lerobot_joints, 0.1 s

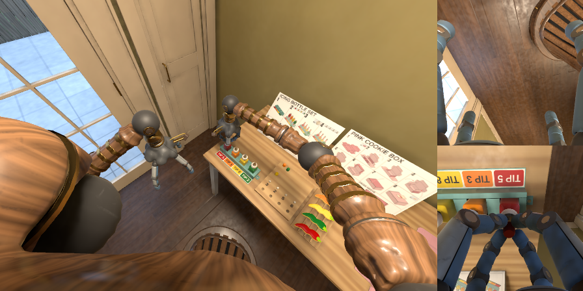R joints 3 58 -78 70 56 -89 50, 679 137 132, 0 0 -100, 97 24 0, 17, tips 0 -19 178, 17 -1 178, 0 17 178, -19 -1 178. L joints -82 -52 78 147 58 -116 136, 365 341 268, -1 0 -100, 0 -100 0, 195, tips 0 110 179, 110 0 179, 0 -110 179, -110 0 179. Torso joints 521. Base. Camera 104 24 933, 53 16 -83, 29 -96 0
{"right_j1.pos": 3.1, "right_j2.pos": 57.7, "right_j3.pos": -78.1, "right_j4.pos": 70.5, "right_j5.pos": 55.6, "right_j6.pos": -89.2, "right_j7.pos": 50.3, "right_grip.pos": 9, "right_thumb_x.pos": 0.0, "right_thumb_y.pos": -19.1, "right_thumb_z.pos": 178.2, "right_index_x.pos": 16.8, "right_index_y.pos": -0.9, "right_index_z.pos": 178.4, "right_middle_x.pos": -0.3, "right_middle_y.pos": 17.4, "right_middle_z.pos": 177.6, "right_ring_x.pos": -19.2, "right_ring_y.pos": -0.9, "right_ring_z.pos": 178.5, "left_j1.pos": -81.9, "left_j2.pos": -51.6, "left_j3.pos": 77.8, "left_j4.pos": 147.2, "left_j5.pos": 58.3, "left_j6.pos": -115.6, "left_j7.pos": 135.9, "left_grip.pos": 100, "left_thumb_x.pos": 0.0, "left_thumb_y.pos": 109.8, "left_thumb_z.pos": 178.8, "left_index_x.pos": 109.8, "left_index_y.pos": 0.0, "left_index_z.pos": 178.8, "left_middle_x.pos": 0.0, "left_middle_y.pos": -109.8, "left_middle_z.pos": 178.8, "left_ring_x.pos": -109.8, "left_ring_y.pos": 0.0, "left_ring_z.pos": 178.8, "t1.pos": 520.8, "forward.pos": 0.0, "left.pos": 0.0, "turn_left.pos": 0.0}

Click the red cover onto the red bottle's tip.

{"right_j1.pos": 3.2, "right_j2.pos": 57.6, "right_j3.pos": -78.2, "right_j4.pos": 70.6, "right_j5.pos": 55.5, "right_j6.pos": -89.2, "right_j7.pos": 50.4, "right_grip.pos": 14, "right_thumb_x.pos": 0.0, "right_thumb_y.pos": -24.6, "right_thumb_z.pos": 178.2, "right_index_x.pos": 24.9, "right_index_y.pos": -0.4, "right_index_z.pos": 178.4, "right_middle_x.pos": -0.3, "right_middle_y.pos": 23.4, "right_middle_z.pos": 178.2, "right_ring_x.pos": -24.7, "right_ring_y.pos": 0.1, "right_ring_z.pos": 178.5, "left_j1.pos": -81.8, "left_j2.pos": -51.6, "left_j3.pos": 77.7, "left_j4.pos": 147.2, "left_j5.pos": 58.2, "left_j6.pos": -115.6, "left_j7.pos": 136.0, "left_grip.pos": 100, "left_thumb_x.pos": 0.0, "left_thumb_y.pos": 109.8, "left_thumb_z.pos": 178.8, "left_index_x.pos": 109.8, "left_index_y.pos": 0.0, "left_index_z.pos": 178.8, "left_middle_x.pos": 0.0, "left_middle_y.pos": -109.8, "left_middle_z.pos": 178.8, "left_ring_x.pos": -109.8, "left_ring_y.pos": 0.0, "left_ring_z.pos": 178.8, "t1.pos": 521.1, "forward.pos": -0.2, "left.pos": 0.0, "turn_left.pos": 0.0}
